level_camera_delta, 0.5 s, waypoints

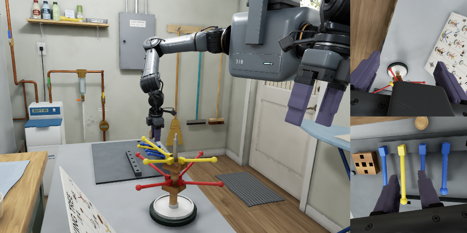R -82 426 1256, -1 98 21, 42 19 -89, 32. L 262 117 486, -16 99 -1, -84 -14 -53, 94. Base. Camera 550, 1 24 97, 100 -4 0

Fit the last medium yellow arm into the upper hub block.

R500535520501518500500 L500500500500501500500 B500500500
